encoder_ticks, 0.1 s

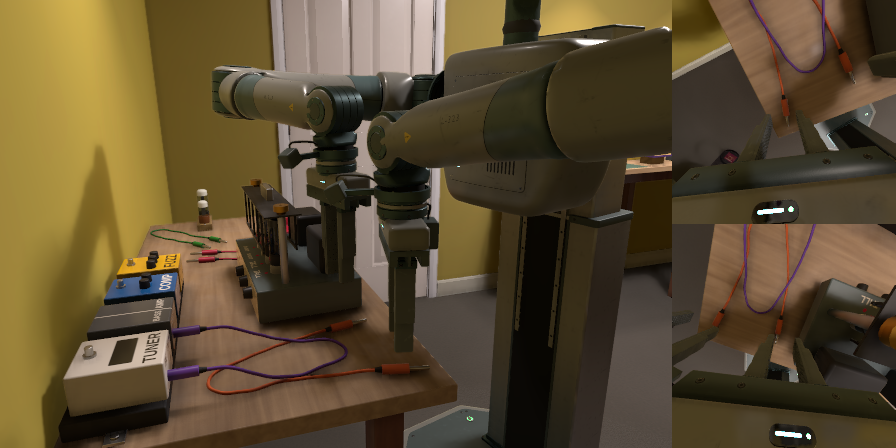R joints 95 17 -96 121 92 -84 -77, 449 -2 101, 0 0 -100, -1 -100 0, 37. L joints 95 42 -103 131 86 -80 -119, 451 169 67, 0 0 -100, -48 -88 0, 45. Torso joints 649. Base. Camera 797 628 377, -46 -85 -26, -87 49 -3
3130,2245,956,3420,3092,1096,1174,37,3132,2520,871,3541,3028,1139,694,45,649,0,0,2048

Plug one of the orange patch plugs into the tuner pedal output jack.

3129,2245,956,3419,3092,1096,1174,37,3097,2505,856,3521,2987,1154,707,32,649,0,0,2048
